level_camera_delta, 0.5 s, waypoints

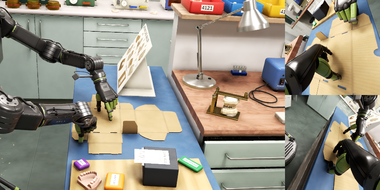R -179 771 1198, 1 99 13, -2 -13 99, 19, tips 17 22 108, 17 69 107, 6 43 74, -10 40 66, -21 39 60. L -108 762 1385, 5 100 3, -60 1 80, 56, tips 15 3 125, 14 -91 126, 6 -44 73, -10 -41 65, -21 -39 59. Base. Camera 778, 3 43 90, 100 -8 0

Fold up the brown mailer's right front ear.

R500498502500500500496t501504498i500500500m500500500r500500500l500500500 L496521504504500504501t500498499i501496500m500500500r500500499l500500500 B500500500
